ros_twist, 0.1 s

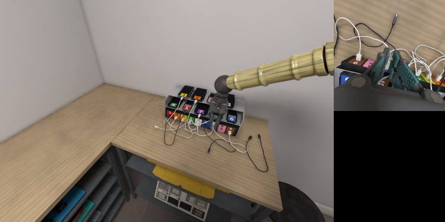R 728 -247 107, -9 3 -100, 38 93 0, 11. Base. Head 1 38. Camera 138 1 649, 79 1 -61, 2 -100 0

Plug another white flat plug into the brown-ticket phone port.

twist: {linear: {x: 0.047, y: -0.016, z: -0.010}, angular: {x: 0.00, y: 0.00, z: 0.00}}
gripper: {position: 0.000}
cmd_vel: {linear: {x: 0.000, y: 0.000}, angular: {z: 0.00}}
head: {pan: 0.00, tilt: 0.00}
